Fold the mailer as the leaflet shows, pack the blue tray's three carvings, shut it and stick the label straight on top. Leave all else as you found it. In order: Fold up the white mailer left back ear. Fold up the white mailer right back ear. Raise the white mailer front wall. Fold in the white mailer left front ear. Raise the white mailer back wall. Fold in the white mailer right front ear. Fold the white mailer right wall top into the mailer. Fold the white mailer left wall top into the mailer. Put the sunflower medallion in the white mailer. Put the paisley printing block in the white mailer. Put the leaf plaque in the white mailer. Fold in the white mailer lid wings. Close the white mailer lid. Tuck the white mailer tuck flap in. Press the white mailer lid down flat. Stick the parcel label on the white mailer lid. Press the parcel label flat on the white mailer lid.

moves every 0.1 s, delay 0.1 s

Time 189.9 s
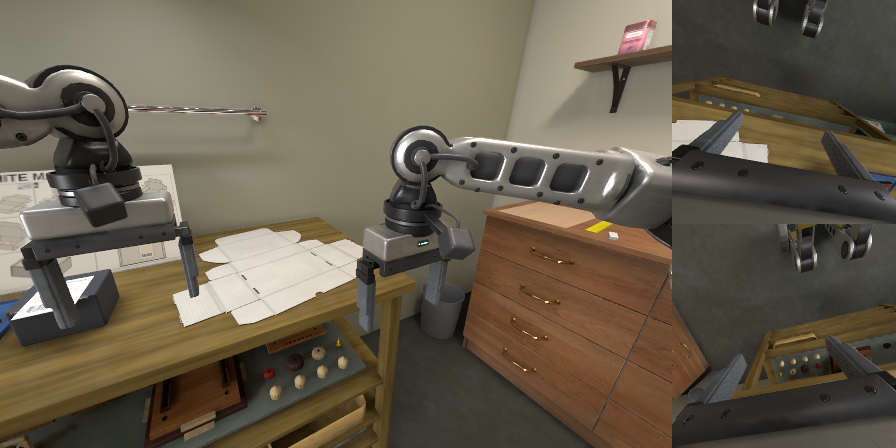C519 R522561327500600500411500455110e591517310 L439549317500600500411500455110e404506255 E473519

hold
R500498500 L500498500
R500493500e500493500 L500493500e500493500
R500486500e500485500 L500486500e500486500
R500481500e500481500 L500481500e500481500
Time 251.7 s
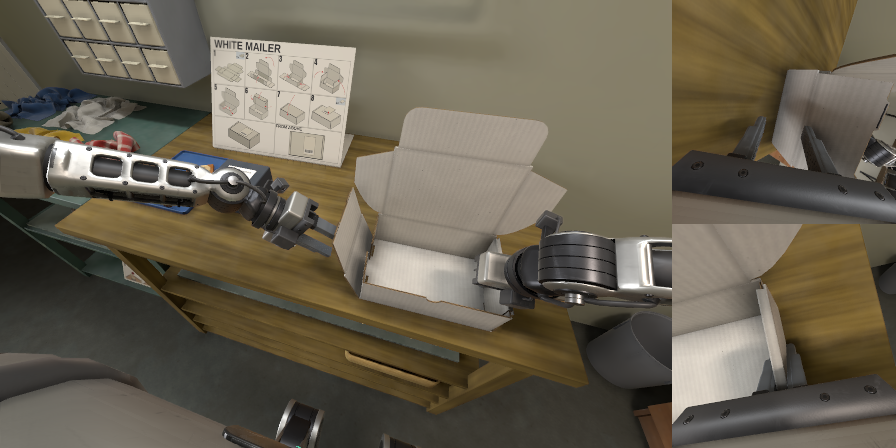C548 R570611312511591540596500472008e617527254 L506598324581558491556419484050e400534309 E517548

L532483492502497502500
L518492496505495503500
L510496499505495503500
L509495499504496503500
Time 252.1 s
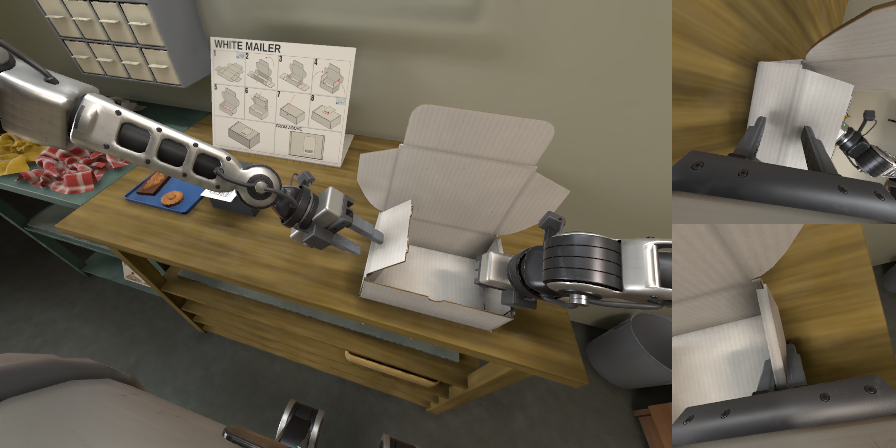C548 R571611312510591540596502472008e617527253 L515593322579561499560422483050e414517317 E517548

L508497500504496503500e530468505
L507500503505496505500e524480503
R500508500502500498500 L505503505506496508500e524483502
R500508500 L505504505506496509500e524485502
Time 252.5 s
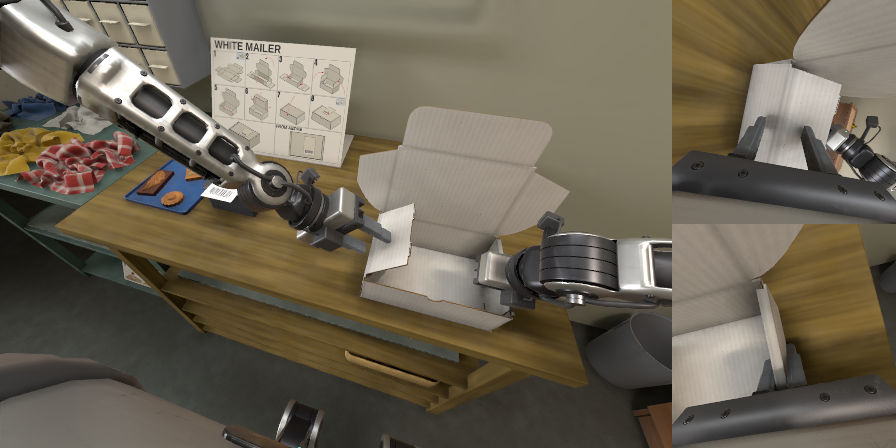C548 R571611312512591540595500470008e617527254 L517593322574567509567428481050e426505318 E517548

L506505505507496510500e528484501
L507506507509496513500e538480499
L506508508509496515500e543480497
L505510506508497517500e545482495
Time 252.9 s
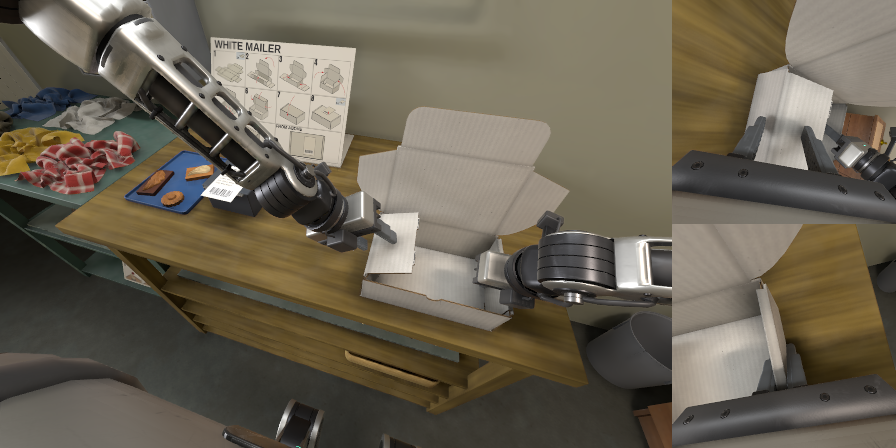C548 R571611312512591540595500470008e617527254 L519595324560577521580444477050e441497317 E517548

L504512505508497517500e546486493
L504514505508498517500e548490490
L504516505507499517500e548494489
L504518505506499517500e547500489
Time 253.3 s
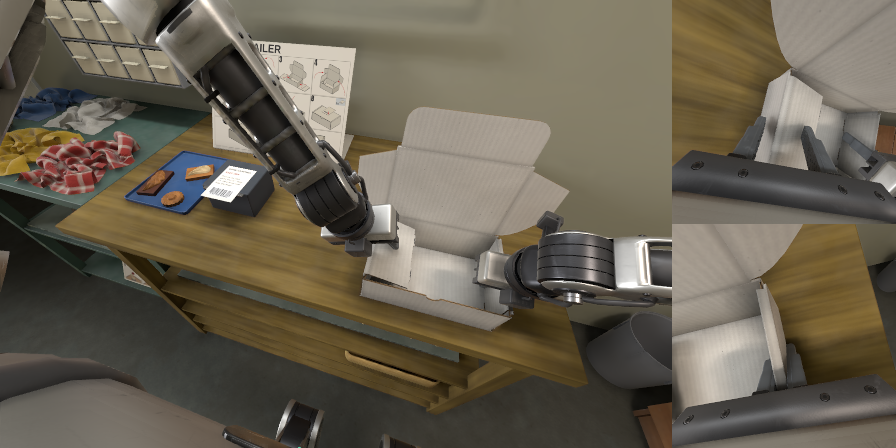C547 R571611312513591539595500470008e617527254 L520599326539586533591469473051e461491313 E517548

L501522504506499518500e543507491
L497522504506499518500e537512493
L497514503505499513500e524510495
L498507501502500506500
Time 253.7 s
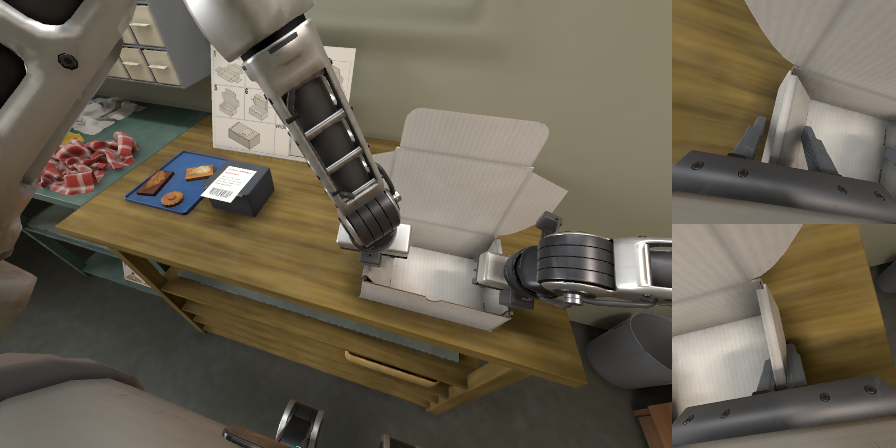C548 R571611312512591540596500471008e617527254 L519607328517589542596494473050e475495309 E517548

hold
hold
L500501501500500500460
L495504502500500502460e498503503
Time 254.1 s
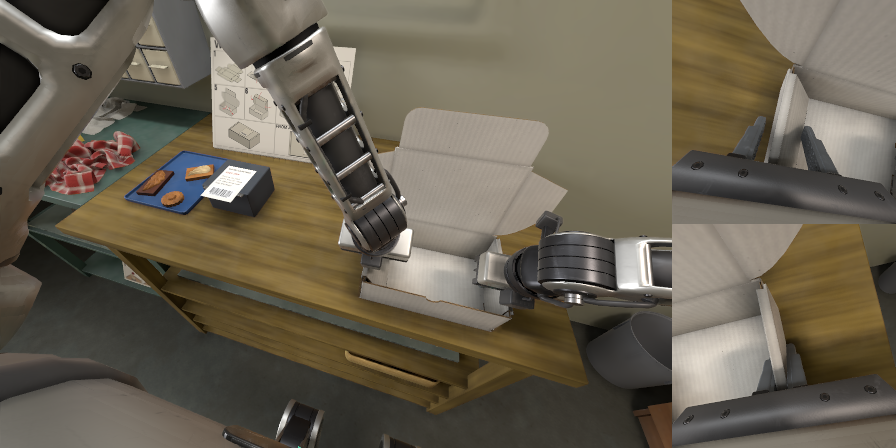C548 R571611312512591540596500471008e617527254 L519607327516589542596496473045e476495309 E517548

L490506503501500505460e497506505
L494505502500500503491e495507506
L496505501e493507507
Le495505505
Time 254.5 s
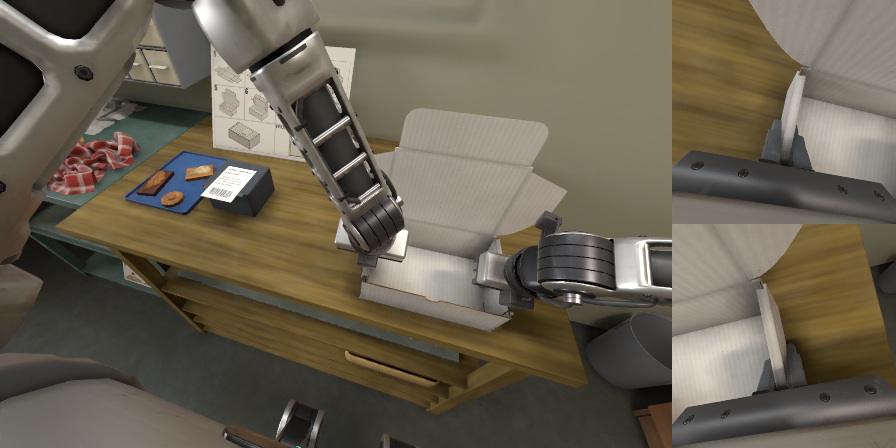C548 R570611312512591540596500471008e617527254 L517608328513589543596499473009e473497311 E517548

L497505501500500501495
L497505501500500501495
hold
hold
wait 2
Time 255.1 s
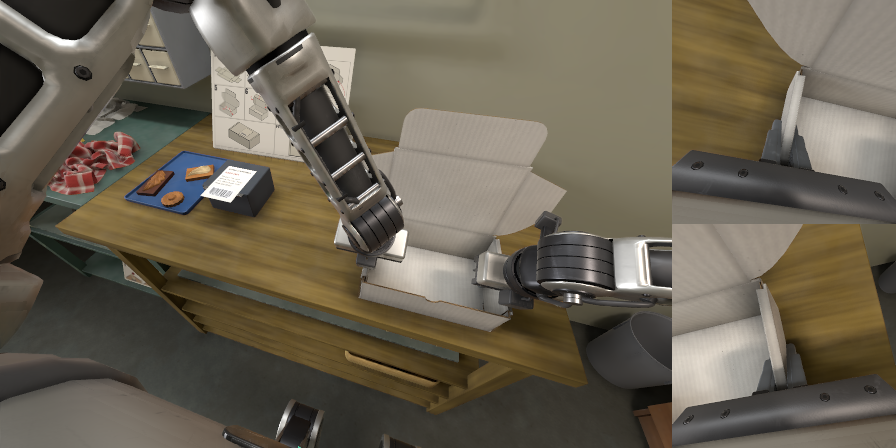C548 R570611312512591540596500471008e617527254 L517608328513589543596500472008e473497312 E517548

L499507501500499500509e498508505
L501509501e497511507
L501513500499500501509e498515508
L501519500e498519510
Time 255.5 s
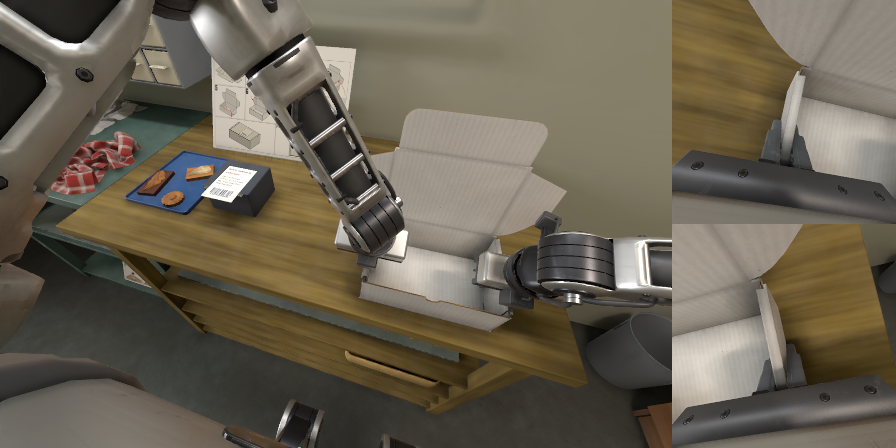C547 R571611312512591540596500471008e617527254 L517609328512589543596500472009e472499314 E517548

L501519501e498521510
L501519501e499521509
L501518502e502518506
L501516502502500499509
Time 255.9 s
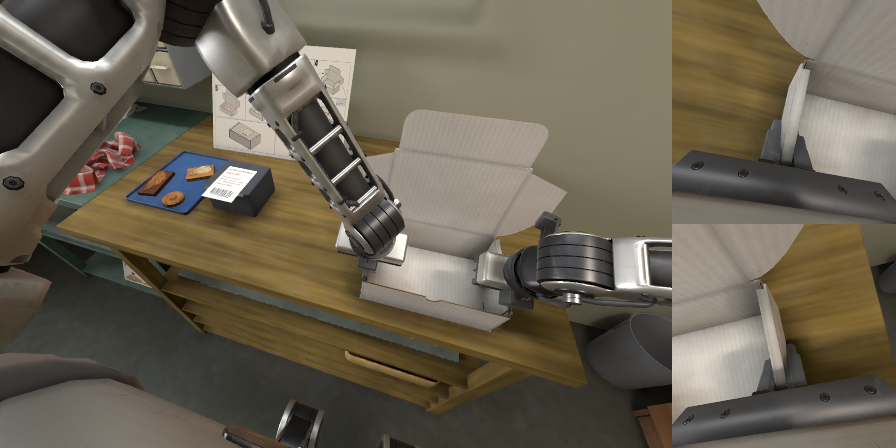C547 R571611312512591540596500471008e617527254 L517611328511591540596500473010e470503316 E517548

hold
L501515503
L501515503504500499500
hold
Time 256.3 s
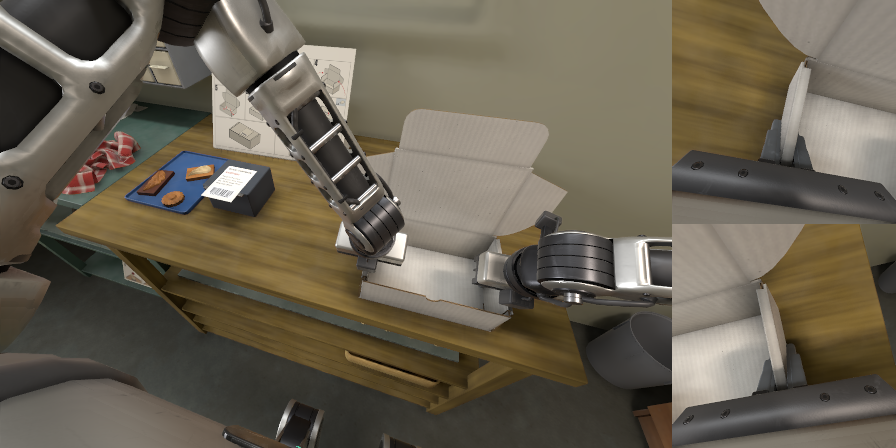C547 R571611312512591540596500471008e617527254 L517611328511591539596500473010e470503316 E517548

R501508501503500499508
R501511501 L501512503
R502515501 L501510503e499515506
R502518501 L501507503e495515508
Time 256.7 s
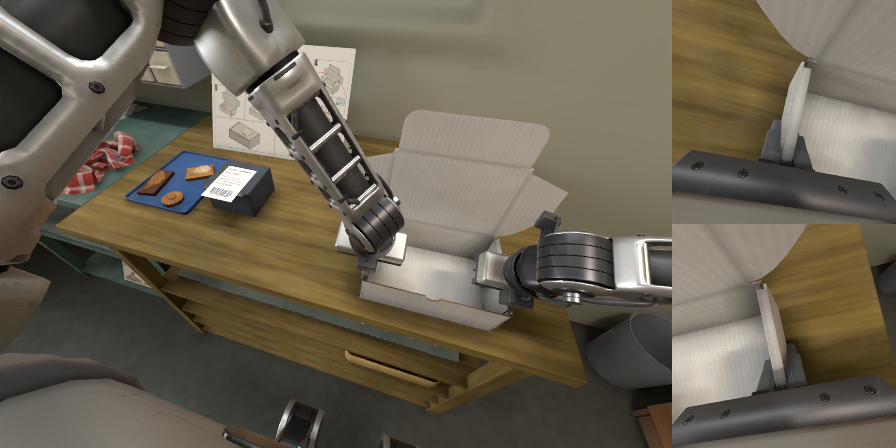C547 R571611312512591540596500471009e617527255 L517611328511591539596500473010e469503317 E517548

R502520501503499499508 L501505503e496512506
R502520501 Le498509504
hold
hold
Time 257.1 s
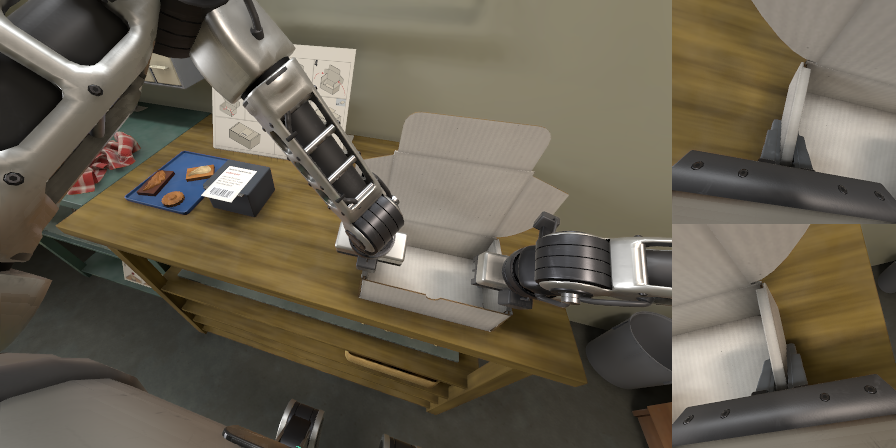C547 R571611312512591539596500471009e617527255 L517612328511591539596500473010e467505318 E517548

hold
L502505503505500499508
R502520501503500500509
hold
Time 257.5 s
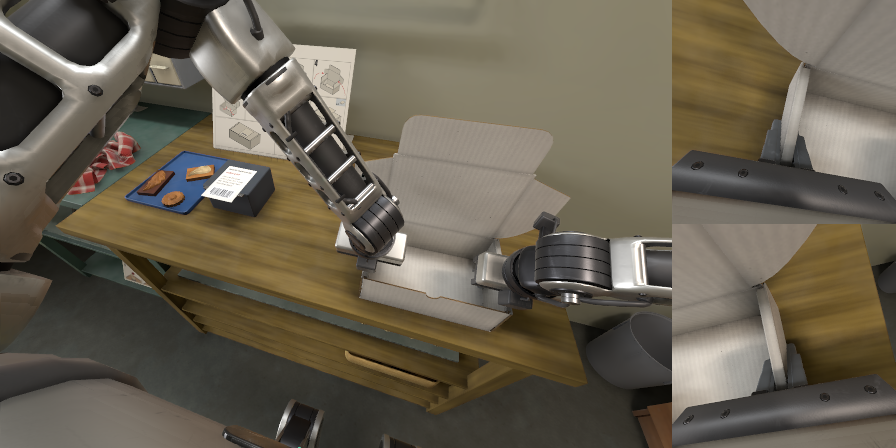C547 R571611312512591539596500471010e617528255 L517611328511591539596500473009e467505318 E517548

R502521501
R502522501
R502517501
R502508501
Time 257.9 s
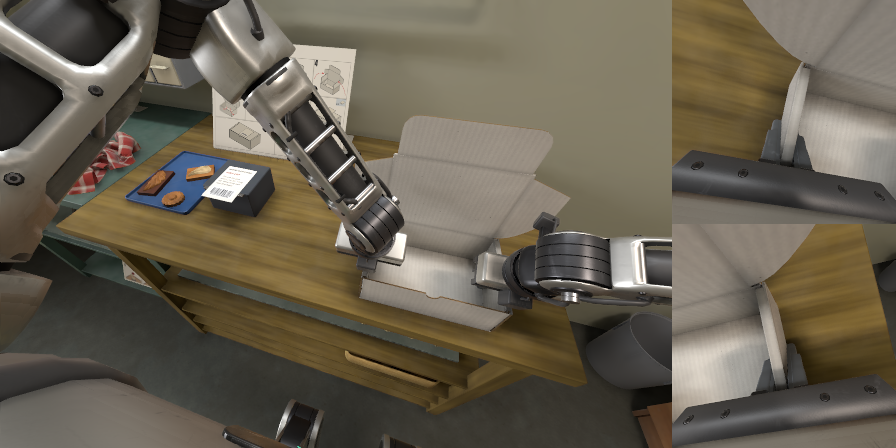C547 R571612312511592538596500471010e617528255 L517611328511591539596500473009e467505318 E517548

R502503501
hold
hold
hold
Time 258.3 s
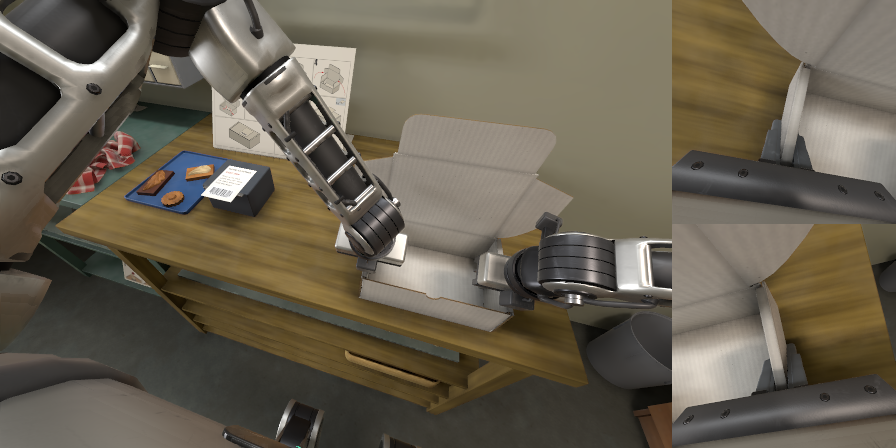C548 R570611311511591539596501471009e617528254 L517611328512591541596500472009e467505318 E517548

R502503502503499499540 L501505503502499499540
R502498502 L501499503503499499540e495507504
R501479499e503487494 L501480502503500499539e479502506
R500458496503500499500e505477487 L500459499e467493505
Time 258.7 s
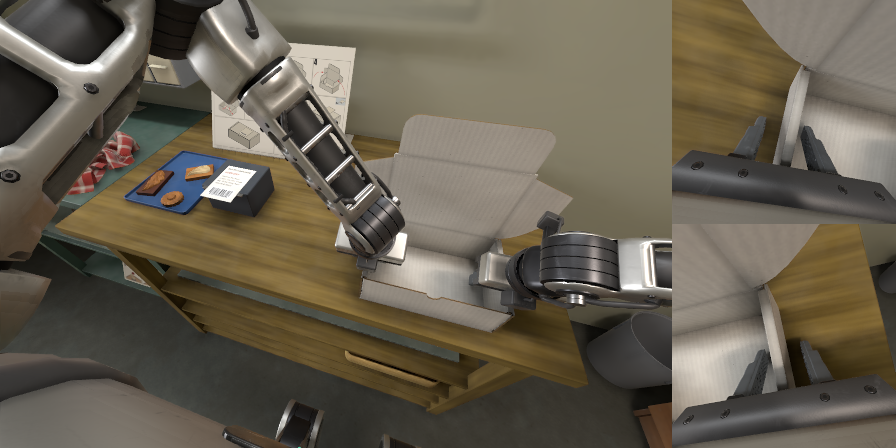C548 R570607310511591540596501472049e617525252 L516607328512590542596500473052e462505318 E517548

R504449491e508475477 L497447498502499499500e467483499
R513454489 L492450500501498500500e472476493
R529468486499501501500 L476466505500494500500
R540481484497503504500 L459482510501490500500
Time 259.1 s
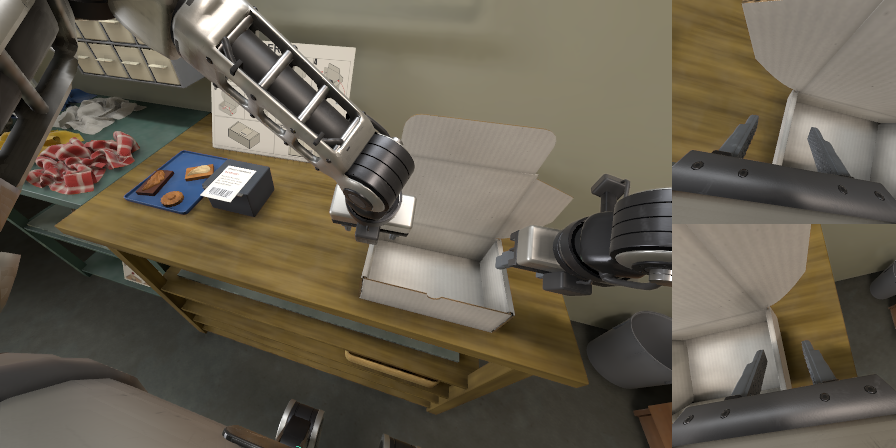C548 R577588306512590541596501471049e622517237 L511587328510590543597500477069e447497317 E517548

R536491488495505508500 L450494513501487500500e455500497
R527495493493508512500 L448499514501486500500e448517500
R519497497492509514500 L447501516500486501500e445524498
R515497498492509514500 L447502516500487501500e445528493
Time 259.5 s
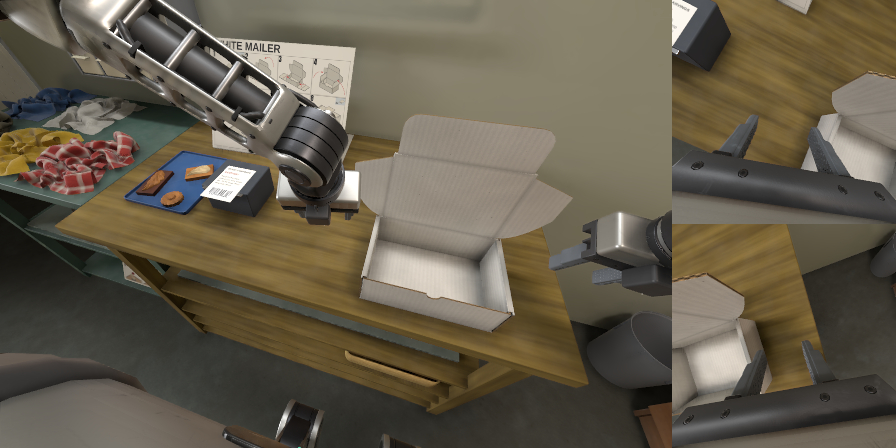C548 R590584302500595532591514460049e625520222 L489585335501589545600500497069e425501316 E517548

R513498499492510513500 L448502517501487501500e447531489
R511498499492510513500 L449502518501486500500e452524483
R511498500492509514500 L449502519501486500500e457523479
R512498499492509514500 L449502518501487501500
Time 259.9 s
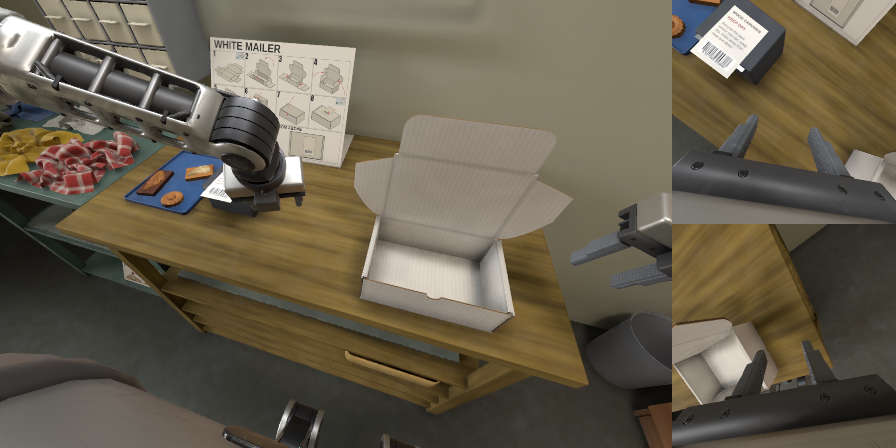C548 R595583301483596522579526445049e626521221 L466585343492589546598500518069e402513309 E517548

R510497500492509514500 L448502518501487501500e465519475
R510497501492509514500 L449501519501486501500e470520476
R509497502492509513500 L449502518501486501500e476515477
R508497503492510513500 L449502518501487500500
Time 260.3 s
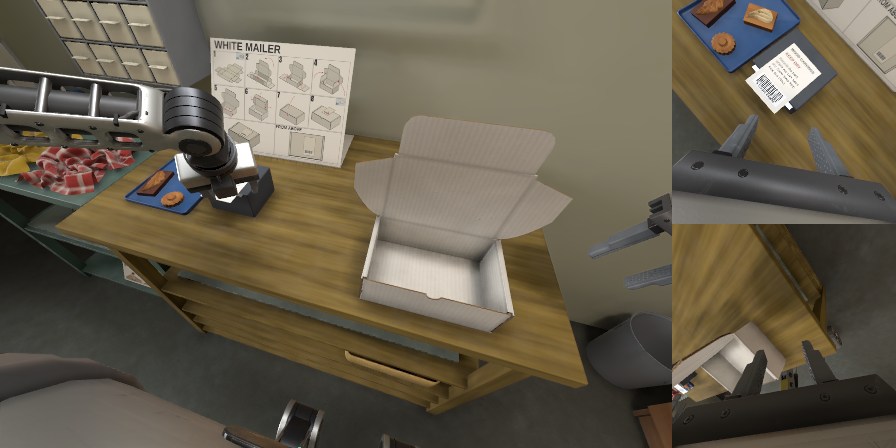C548 R600582301465593514564535431049e626521223 L443587351481588544593501538069e389522298 E517548

R506496504492510514500 L449501518501487500500
R504497506492509514500 L449502518501486500500
R502497508492509514500 L449503518501486501500
R501497509492509514500 L450505518501487501500
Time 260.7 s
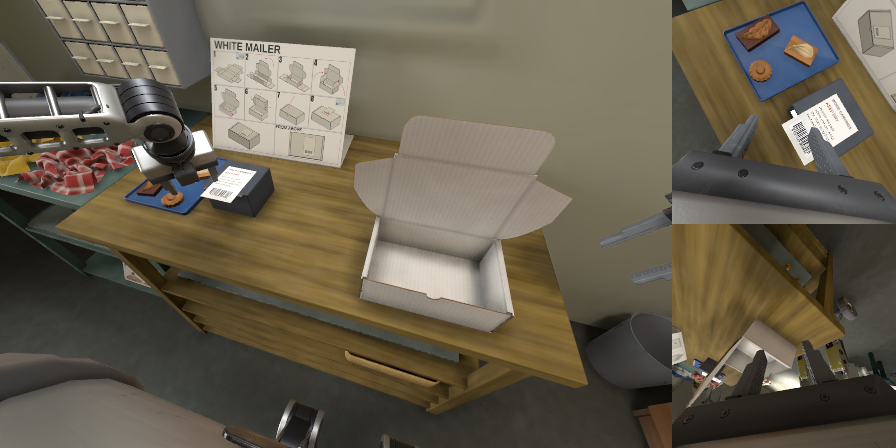C548 R602580304447584509545537419049e625522228 L420587359473588540583500556069e382526290 E517548

R500497511492509513500 L453513517501487500500
R498497511493509512500 L458520514501487500500
R498498507496505508500 L474515508500492501500
hold
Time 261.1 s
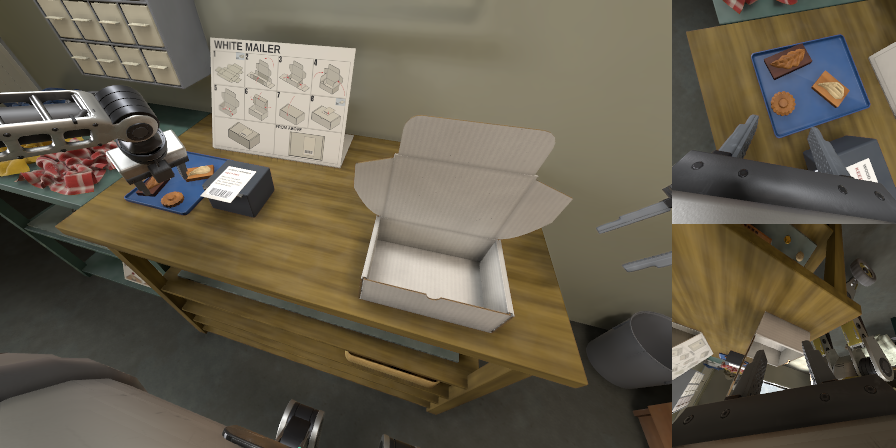C548 R601578308434575509529536411049e624524234 L402594365466587535572500570069e382528288 E517548

hold
L501500500
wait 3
R501500499
hold
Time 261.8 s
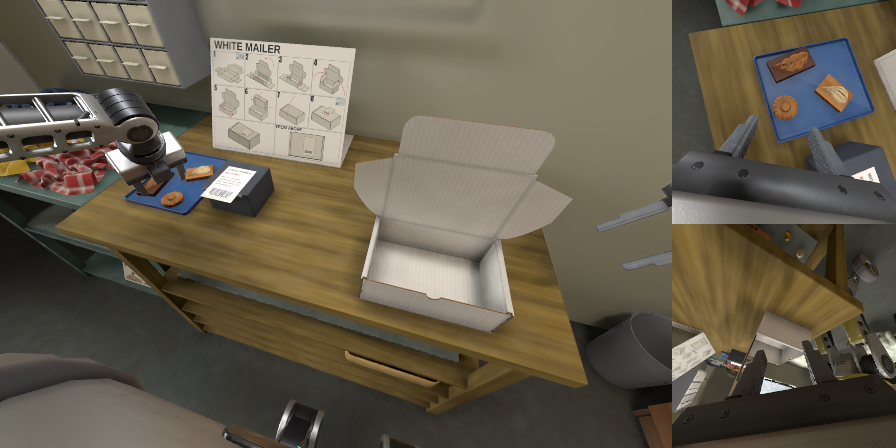C548 R601578308434574509529536411049e624524234 L402594366466587535572500569069e382528289 E517548

R500500500
hold
hold
R498499506496504506500 L498503502500507500503
R497497512493508512500 L495506503500515500500
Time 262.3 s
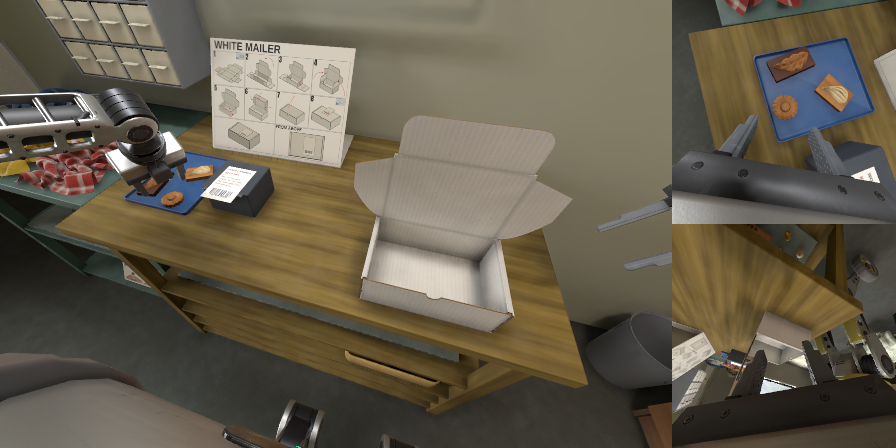C548 R601578309431572509525535410049e624524235 L402594366467587537575500566072e381528288 E517548

R496496515492510514500 L493508503500518500500
R496495515492510514500 L494508504500518500500
R497496515492509514500 L495507504500518500500
R497496515492509514500 L495507503500518500500
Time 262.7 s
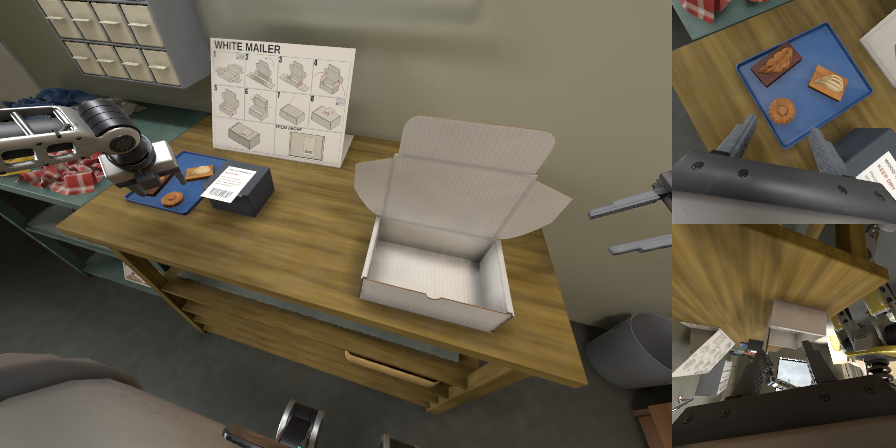C548 R600576316419557512505526404049e621528243 L400598368478587544590501543072e378530282 E517548

R497496515492509514500 L495508503500518499500
R497496515492510514500 L495508503500518499500
R497496516492510514500 L495509503500518500500
R498495516493509514500 L495510505500518500500
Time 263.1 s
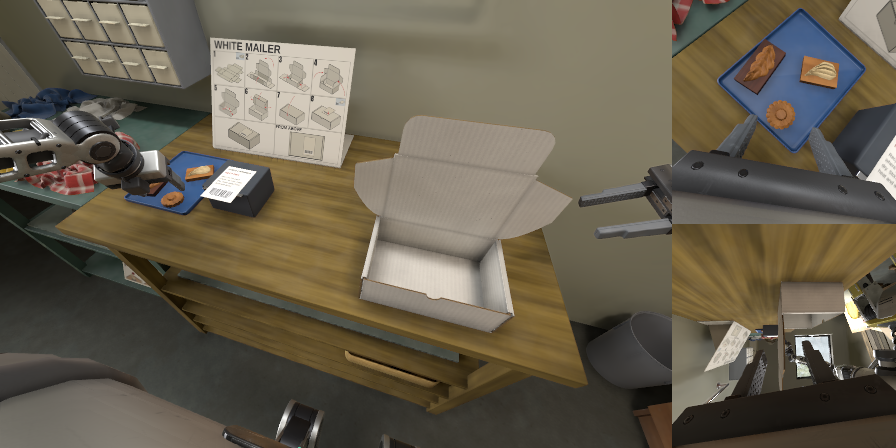C548 R599574323410540518486513402049e619533249 L397601369492587548599500517072e377531278 E517548

R498496516493509514500 L495517509500516500500
R498496515493509513500 L496523512501513500500
R499498509495505508500 L498522511501507500500
L500516508500502500500
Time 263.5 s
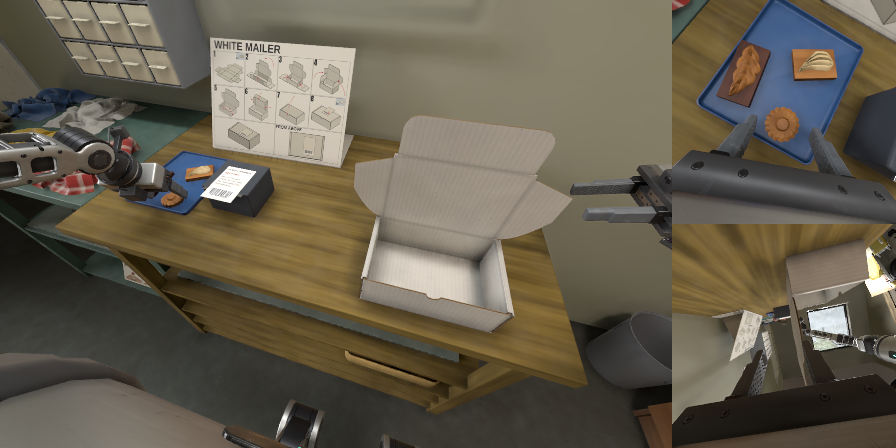C548 R598573328407526526474500404049e616538254 L396610373501587549600500498072e379531283 E517548

L500508504
R500500500
hold
hold
L501500500500500500460
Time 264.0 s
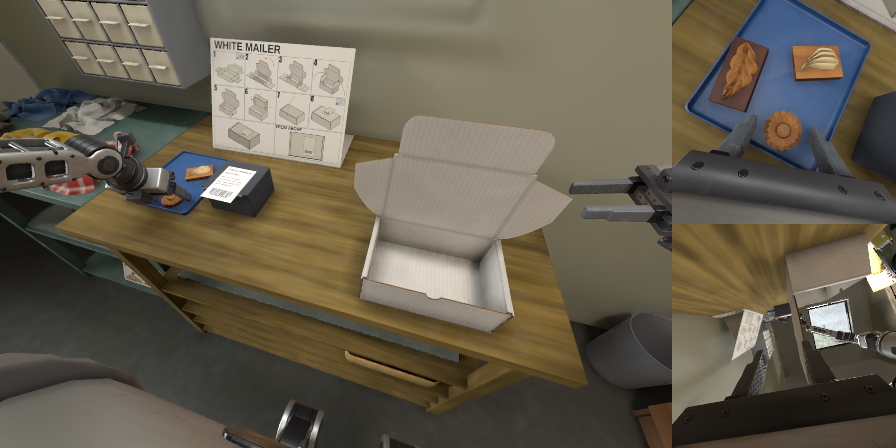C548 R598573329407525526474500404049e616538254 L396612374501587549600500498072e380532285 E517548

L500500500500500500460
L500500500500500500460
L500500500500500500490
L500500500500500500490
L500500500500500500490
L501496500
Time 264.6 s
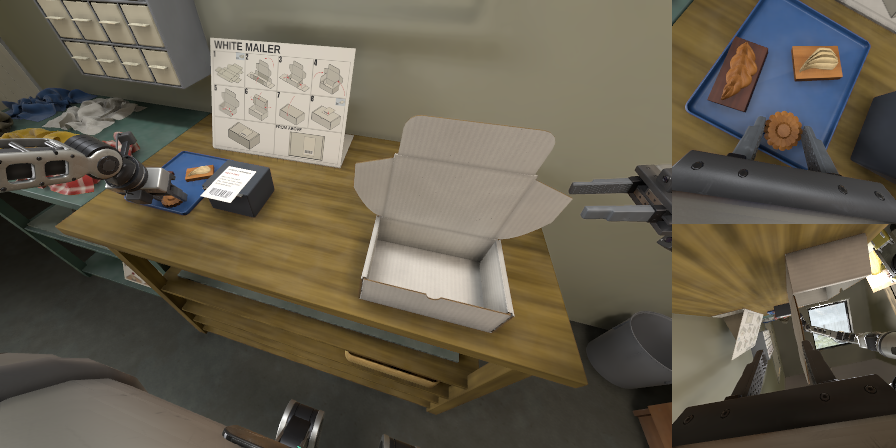C548 R598573329407526526474500404049e616538254 L396612374501587549600500498050e380532285 E517548

L502476498
L505456497
L509448494
L516451493500501500500
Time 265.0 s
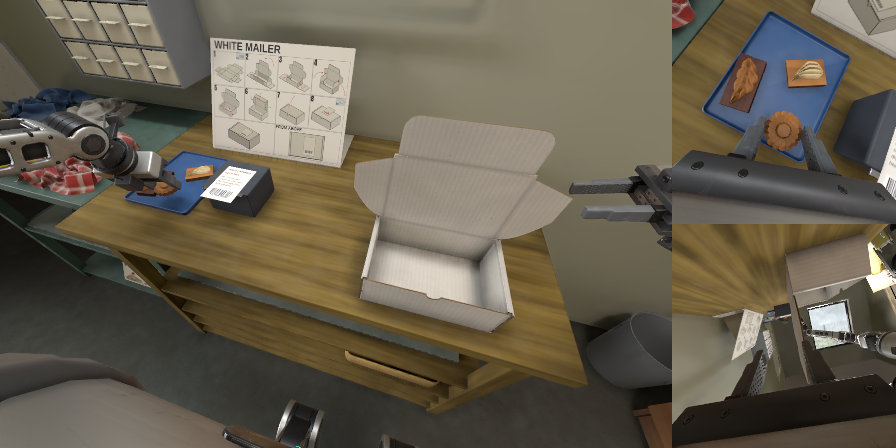C548 R598573329407526526474500404049e616538254 L398596373501587549600500498050e377531279 E517548

L529466490500502500500
L543482486500502500500
R500500500 L551493485500502500500
L553498485499503500500
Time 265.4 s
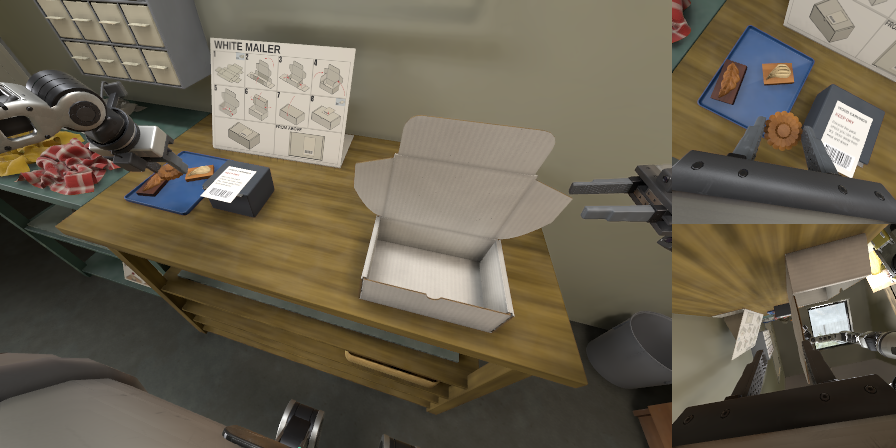C548 R598573328407526525474500404049e616538254 L415585367503587550600500495050e377530278 E517548

L552500484499503500500
L552501484500503500500
L553501484500503500500e513492523
L553500484500503500500e517490528
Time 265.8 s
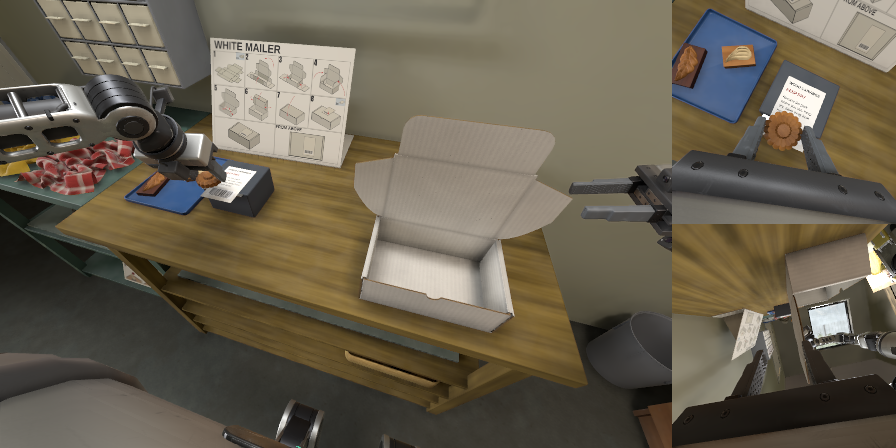C548 R598573328407526526474500404049e616538254 L439586360504587549600500490050e381528287 E517548

L552499484500503500500e520490530
L552500484500503499500e525492532
L552500484500503499500e529491533
L552501484e533491534
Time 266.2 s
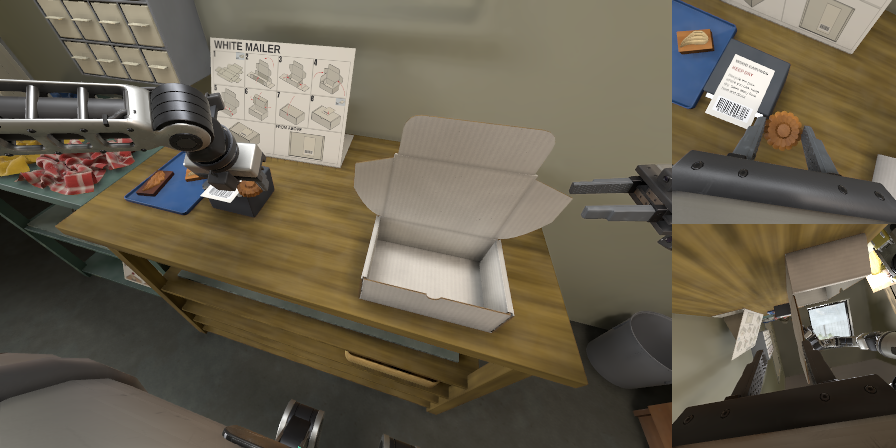C548 R598572328407526526474500404049e616538254 L462585352507587549599500486050e392524301 E517548

L553500484500502500500e538492534
L553500484499503500500e542493532
L552500484499503500500e546494529
L552500484500503500500e547494525
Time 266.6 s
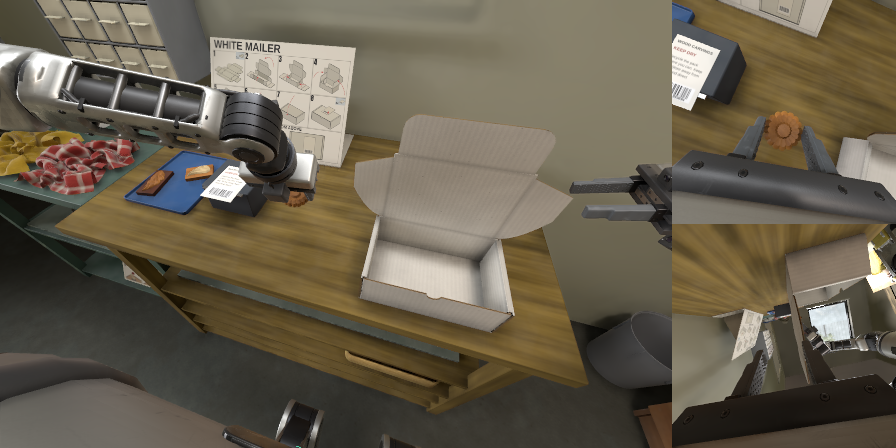C548 R598572328407526526474500404049e616538254 L485585345508587548598501483050e411520315 E517548

L553500485500503499500
L553499486500503499500
L553500485500503500500
L552500485500503500500
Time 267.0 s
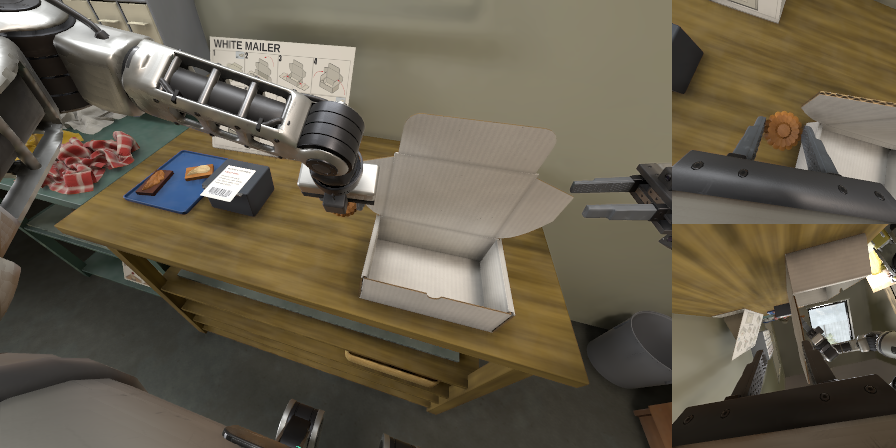C548 R598572328407526526474500404049e616538254 L509585338510587548598500478050e434519323 E517548

L553500485500503500500
L553500486500503499500
L553501486500503499500
L549506486500503500500e549504493
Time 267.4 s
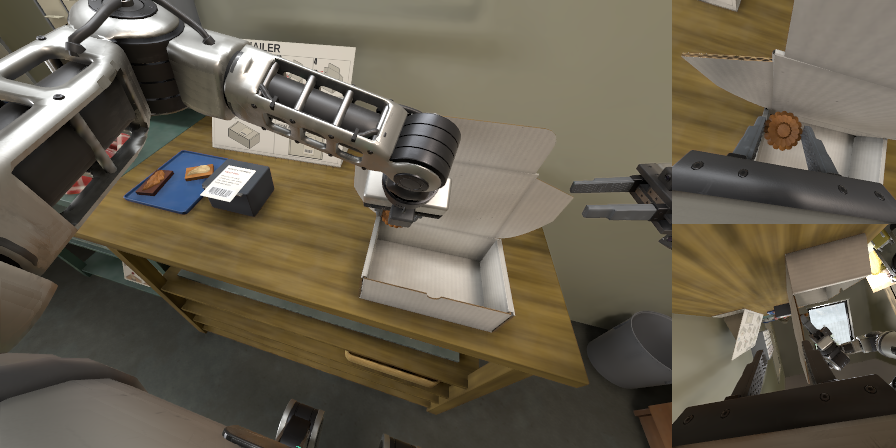C548 R598572328407526526474500404049e616538254 L532585331513587547597500474050e457521323 E517548

L538522489
L525539493501502499500
L512549497
L503550500
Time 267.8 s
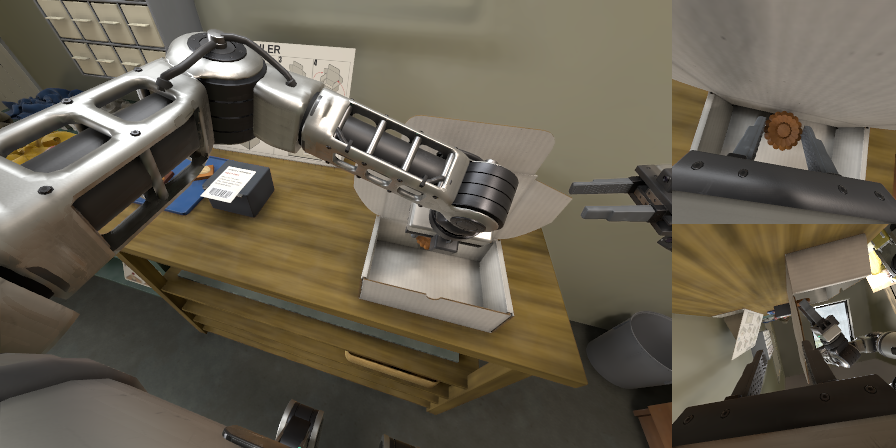C548 R598573328407526526474500404049e616538254 L545601327514587547596500472050e471530320 E517548

L499537500500500500500
L498520500
L499508500
hold
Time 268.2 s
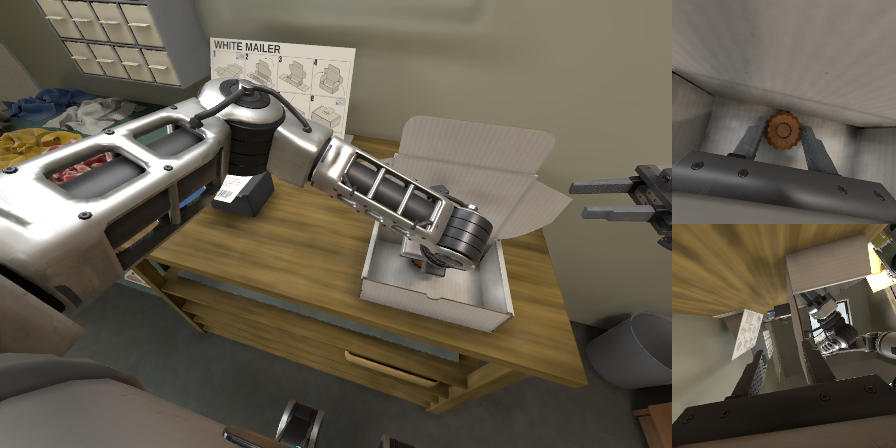C548 R598573328407526526474500404049e616538254 L544612327514587547596500472050e472537320 E517548

hold
hold
L500500500500500500511
hold
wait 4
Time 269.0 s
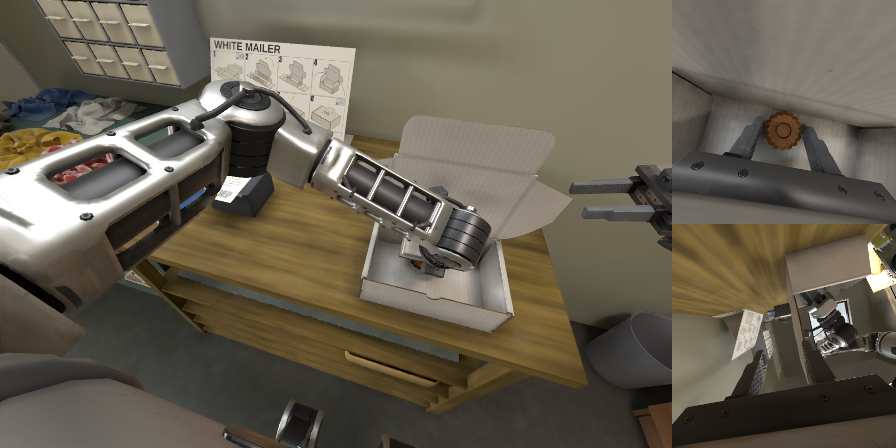C548 R598573328407526526474500404049e616538254 L544612327514587547596500472061e472537320 E517548

L500487499
L500466498
L497451499
L493448499500499500500e489467503
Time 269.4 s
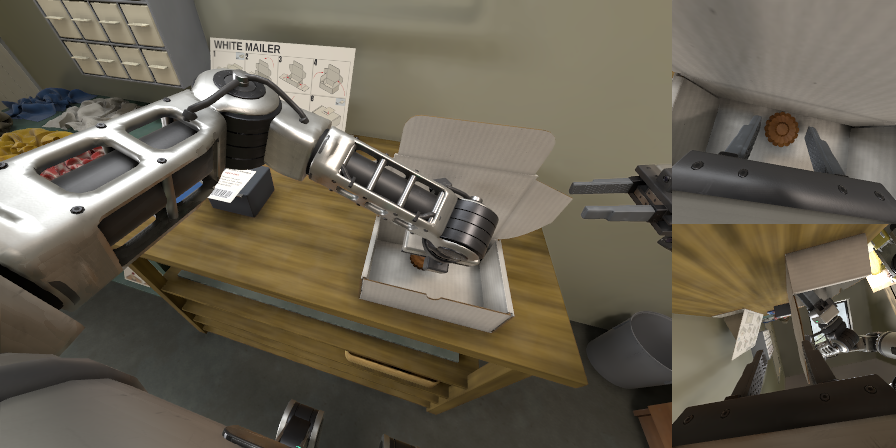C548 R598573328407526526474500404049e616538254 L544602327514587547596500472061e470530321 E517548

L482458502499498500500
L466474508499496500500
L454487513499495500500
L449496514498495500500
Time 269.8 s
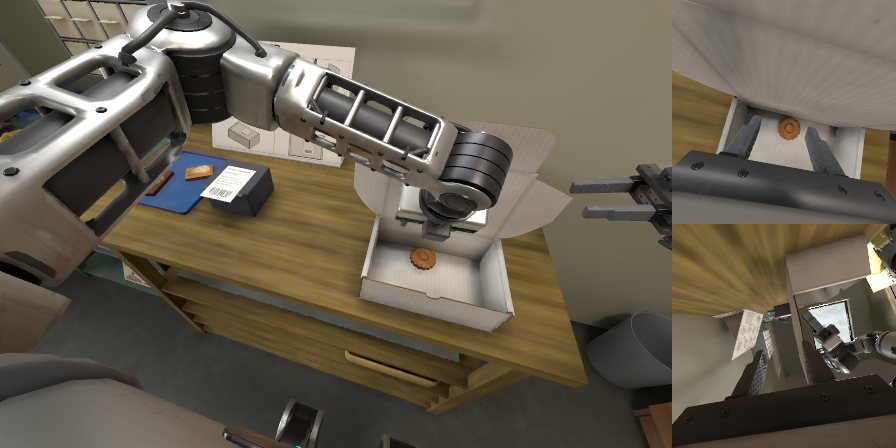C548 R598572328407525526474500404049e616538254 L533586329512587547597499476061e456521324 E517548

L448500514498494501500
L449501514498494501500
L449500514499495500500e452495494
L448500514499495500500e450496490
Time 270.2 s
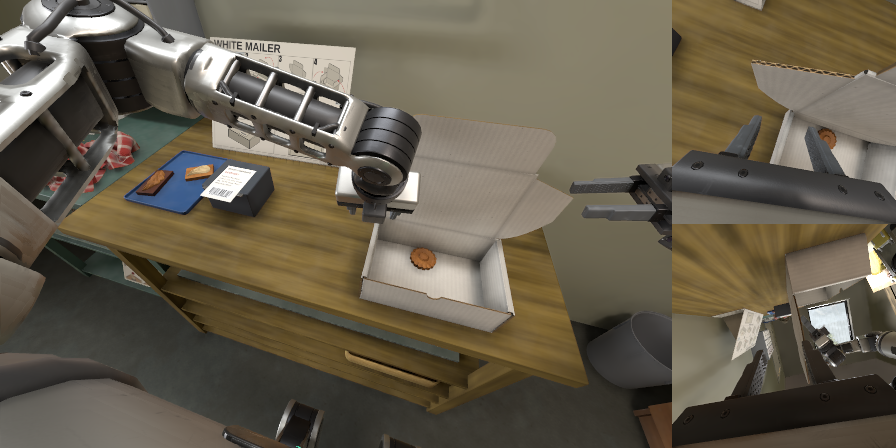C548 R598572328407525526474500404049e616538254 L510585336508589546599499484061e434519323 E517548

L449500515498494501500
L450501517498494501500
L451501520499494500500
L452502524499494500500
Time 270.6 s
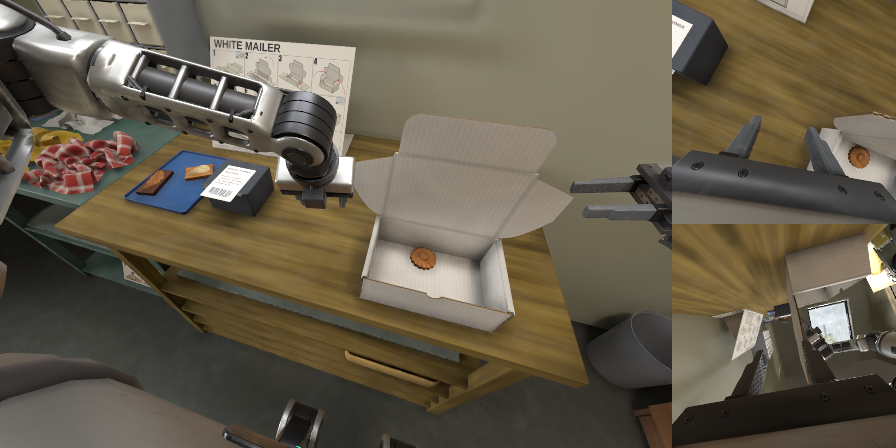C548 R598572328407526526474500404049e616538254 L488585343504590544600499492061e412520316 E517548

L454502526498495500500
L455501528498495500500
L455501528499494501500e474500481
L454501527499494501500
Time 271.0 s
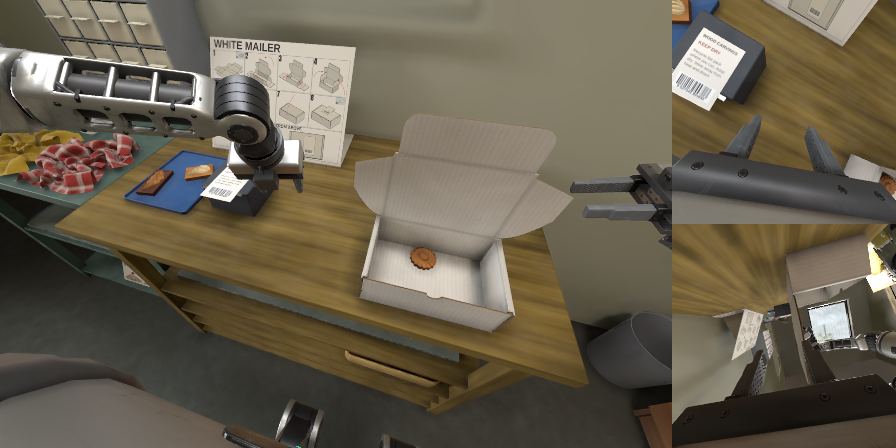C548 R598572328407526526474500404049e616538254 L467586355501591542600498501061e398522308 E517548

L455501527499495500500
L455501528499495500500
L454501527499494500500
L454501527499494500500
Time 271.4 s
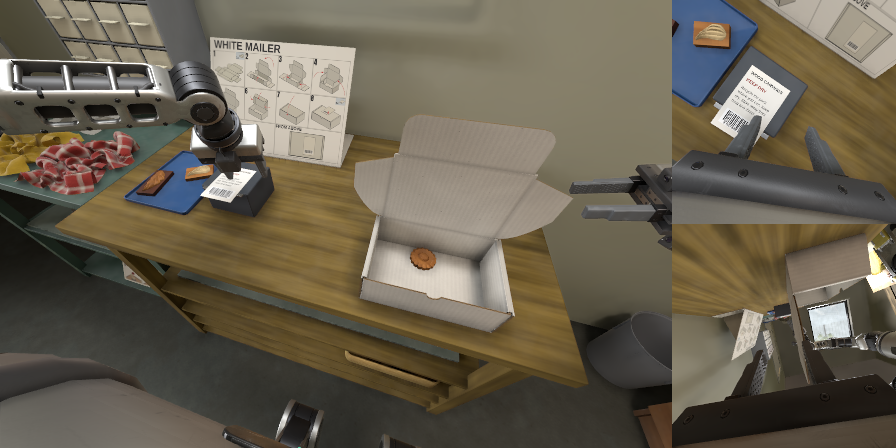C548 R598572328407526526474500404049e616538254 L447587368497591540600499509061e391525301 E517548

L455502527499494501500
L455502528499495501500e500499500
L455502528499495500500
L456504527499494500500
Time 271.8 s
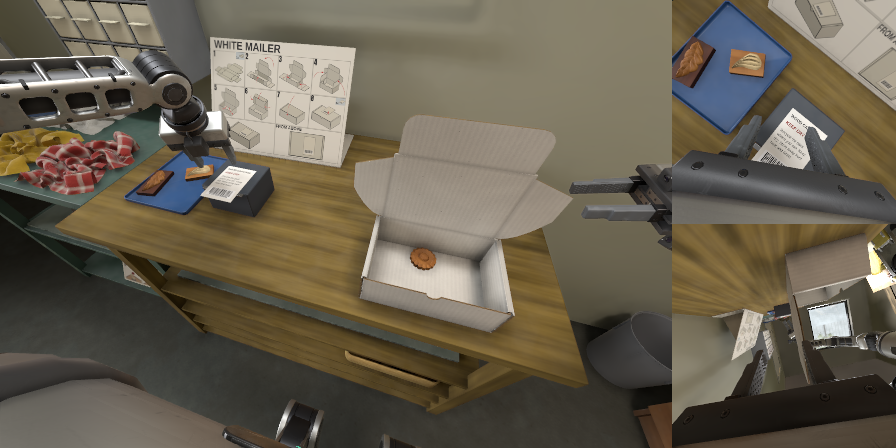C548 R598572328407526526474500404049e616538254 L426588380494592538598500517061e390525300 E517548

L457511526499494500500
L458517526499495500500
L467516519499496501500
L485508508
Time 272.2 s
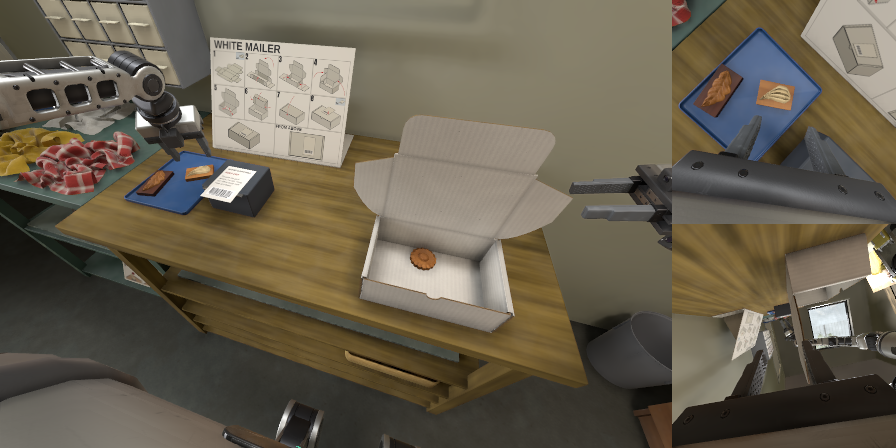C548 R598572328407526526474500404049e616538254 L408593391491593535597500525061e394528304 E517548

L498501502501499500500
hold
hold
L498514508500500500531
